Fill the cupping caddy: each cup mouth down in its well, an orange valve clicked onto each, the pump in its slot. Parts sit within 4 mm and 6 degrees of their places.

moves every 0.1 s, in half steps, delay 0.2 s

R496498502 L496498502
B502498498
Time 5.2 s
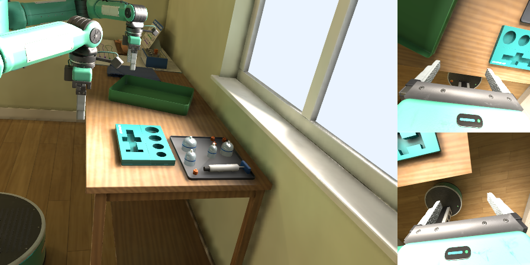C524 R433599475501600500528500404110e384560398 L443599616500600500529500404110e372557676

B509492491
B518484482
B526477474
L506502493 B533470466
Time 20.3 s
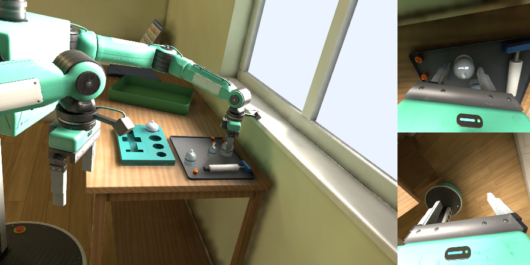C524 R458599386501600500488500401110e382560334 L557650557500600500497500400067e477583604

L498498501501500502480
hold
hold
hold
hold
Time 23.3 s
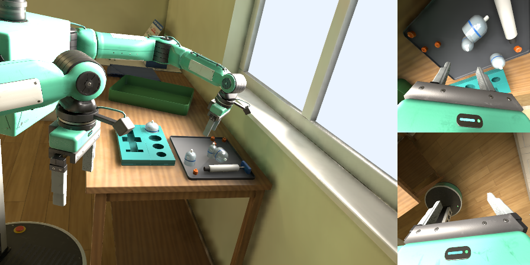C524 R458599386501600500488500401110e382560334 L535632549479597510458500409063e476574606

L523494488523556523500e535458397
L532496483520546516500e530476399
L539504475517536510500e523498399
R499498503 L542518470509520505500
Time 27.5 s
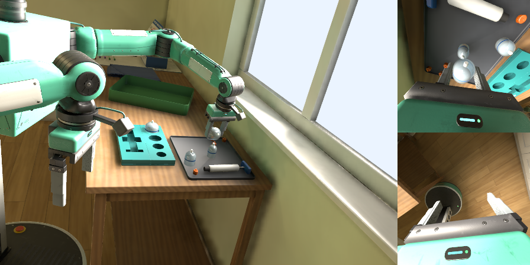C524 R458600386501600500488500401110e382560334 L539634547492598518411501455049e476567605

L475502513450506478500
L475504513450506479500e422532578
L475504513450508479500
L476506510450508479500
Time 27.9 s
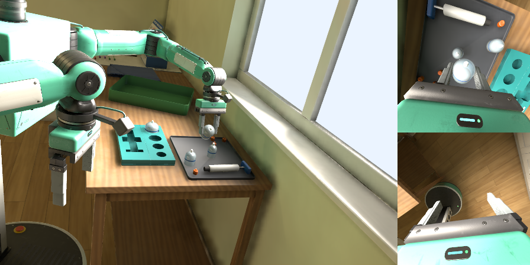C524 R458599386501600500488500401110e382560334 L533634550511597476409500459049e460574627

L476512510449506480500
L476522510451506481500
L479534511456504483500
L484546509472502490500
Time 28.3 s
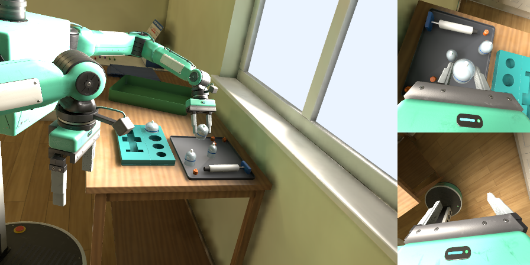C524 R458599386501600500488500401110e382560334 L528636552522578441407500464049e443581641

L492550506
L496540500
L496526500
L496512502
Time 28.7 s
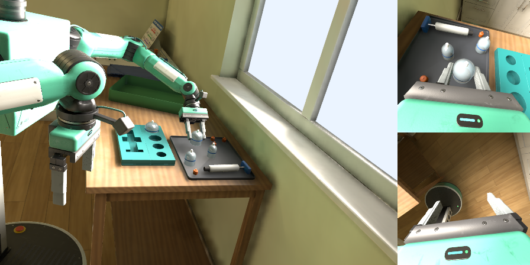C524 R458599386501600500488500401110e382560334 L525645554527562426406500466049e435589644

L498502501
hold
hold
hold
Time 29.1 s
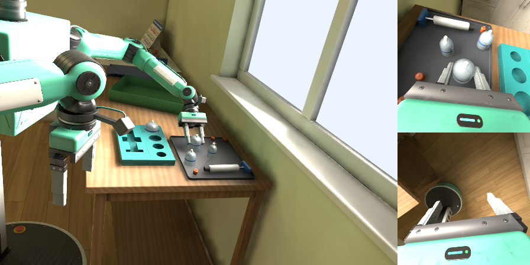C524 R458599386501600500488500401110e383560334 L525649554526562426406500466049e436590644

hold
hold
L499496498
hold
L497498499
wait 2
L498502501
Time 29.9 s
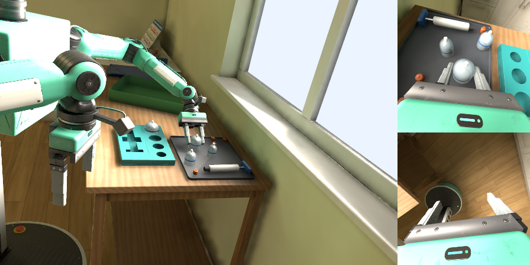C524 R458599386501600500488500401110e383560334 L525649554526562426406500466049e436590644

L497504499
L497504499e506496498
L497506499
L498506501
L498506501
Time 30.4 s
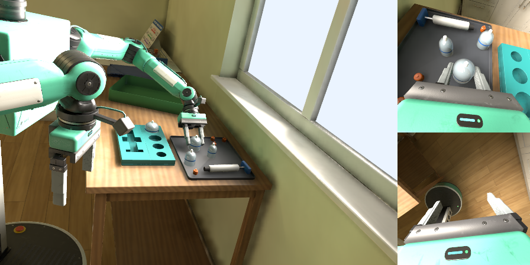C524 R458599386501600500488500401110e383560334 L525650554526562426406500466049e436590644

L498498501
hold
hold
hold
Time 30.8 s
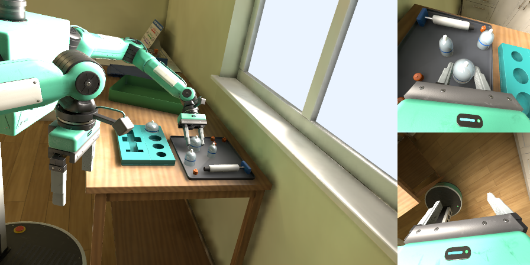C524 R458599386501600500488500401110e383560334 L525650553527562426406500466049e436590644

hold
hold
L498498501500500500513
hold
hold
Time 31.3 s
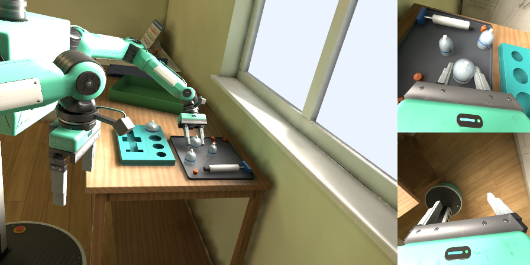C524 R458599386501600500488500401110e383560334 L525650553526562426406500466049e436590644

hold
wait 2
L496488502513500505500
L495476504529500512504
L496470506547502515500
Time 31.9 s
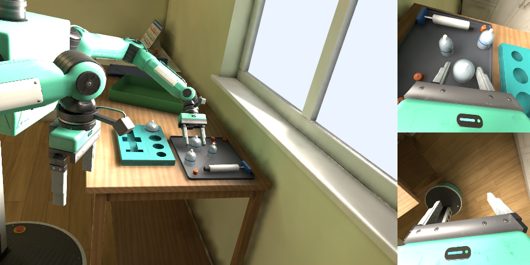C524 R458599386501600500488500401110e382560334 L525650554526563427406500466062e436590644

L494472511560502520500
L495470515566500524500
L495470515566498523500e577452446
L498468510562500520500
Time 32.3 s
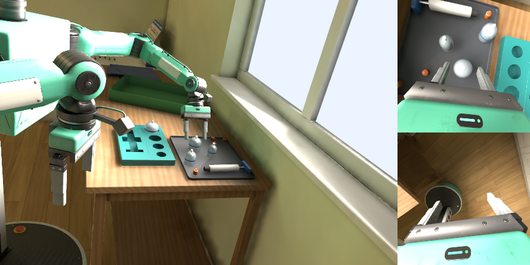C524 R458599386501600500488500401110e382560334 L524645555517585450406500467066e444582640

L498470505551500518500
L499482498533500512500
L501492491518500506500
L500498494
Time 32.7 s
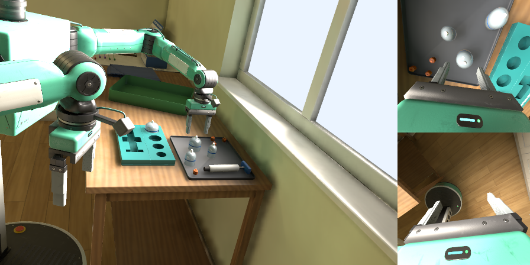C524 R458600386501600500488500401110e383560334 L524638557502600495406500466066e458573629

hold
hold
L498510496
L499526492
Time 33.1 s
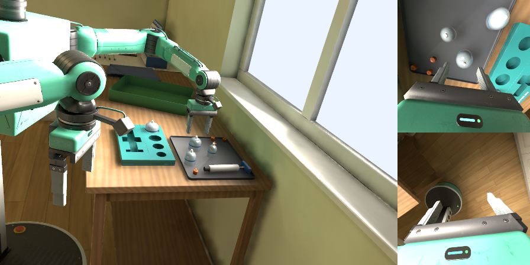C524 R458599386501600500488500401110e382560334 L524638556500600500406500466066e462571625

L500542494
L497552499
L498544501e506516493
L498528501e506508493
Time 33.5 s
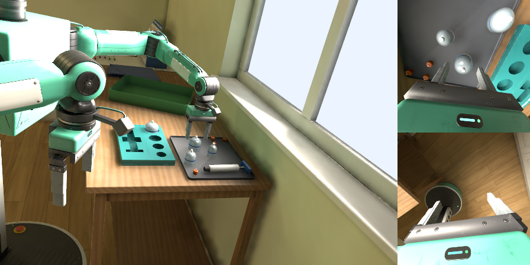C524 R458600386501600500488500401110e382560334 L524645554500600500406500466066e463574624

L498512501e506504493
hold
hold
L498500501500500500480
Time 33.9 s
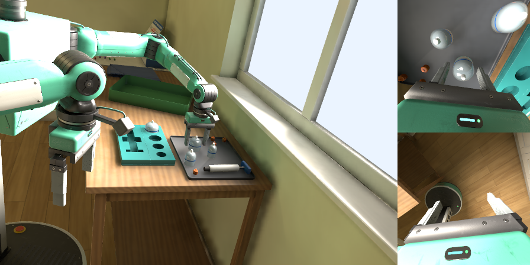C524 R458599386501600500488500401110e382560334 L524651555500600500406500466066e464576623

hold
L498498501
hold
hold
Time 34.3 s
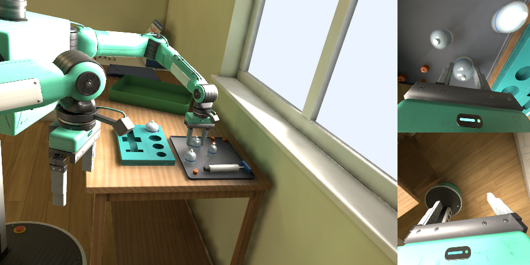C524 R458599386501600500488500401110e382560334 L524651555500600500406500466049e464576623

hold
L498482501
L494466500
L479462502
L460468502
L432478502
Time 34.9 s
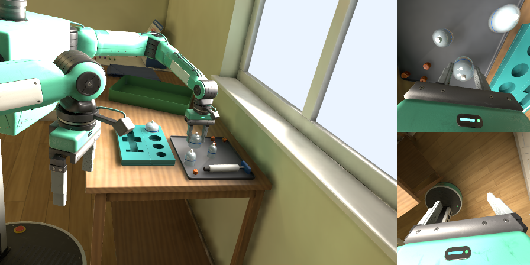C524 R458599386501600500488500401110e382560334 L523646554500600500406500466049e463575623

L410484503e463490535
L399490503499500503500e461492536
L397494502e459498537
L408498501e466502527
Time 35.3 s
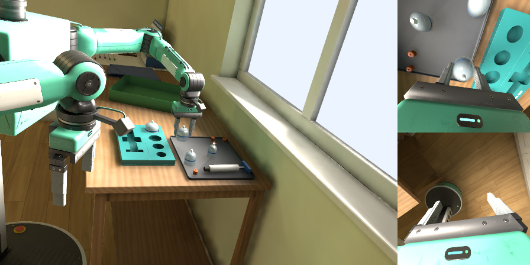C524 R458600386501600500488500401110e382560334 L508642555501600500406501466049e457573630

L420500501e471504523
L438500502e475502519
L455500501
L474504500
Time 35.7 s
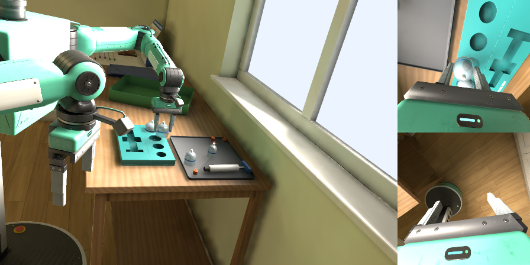C524 R458600386501600500488500401110e382560334 L489642555500600500406500466049e449573637

L487510501
hold
hold
hold
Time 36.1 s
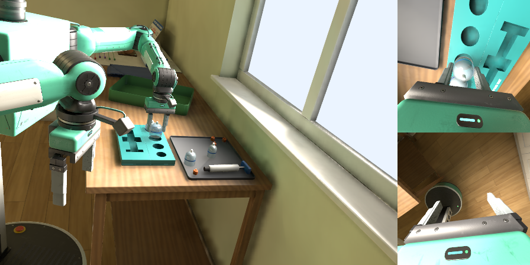C524 R458599386501600500488500401110e383560334 L484643555499600500406499466049e446573639

L498500501
L499504498
L499508498
L499508498
L498508501
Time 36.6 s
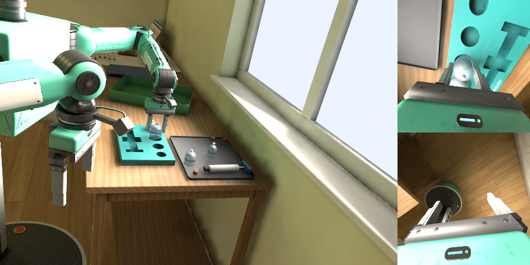C524 R458599386501600500488500401110e383560334 L484644555499600500406499466049e446573639

L498508501
L498508501
L498508501
L498508501
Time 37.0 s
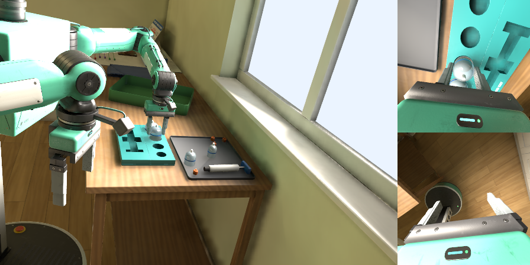C524 R458599386501600500488500401110e383560334 L484646555499600500406499466049e447574638

L498508501
L498508501
L498510501
L498510501
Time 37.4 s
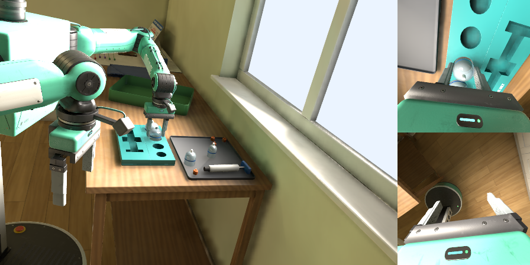C524 R458599386501600500488500401110e383560334 L484649555499600500406499466049e447575638

L498508501
L498506501
L498498501
hold
